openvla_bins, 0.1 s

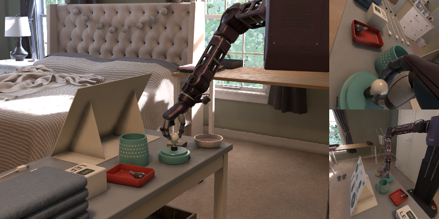R 31 90 1526, 0 98 22, -92 8 -37, 26, tips 11 18 104, 19 56 105, 5 56 104, -8 35 48, -18 34 43. Base. Camera 516, -1 -98 -22

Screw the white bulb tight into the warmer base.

128 128 128 129 167 137 29 129 133 125 128 126 127 128 126 127 128 128 128 128 129 128 128 128 128
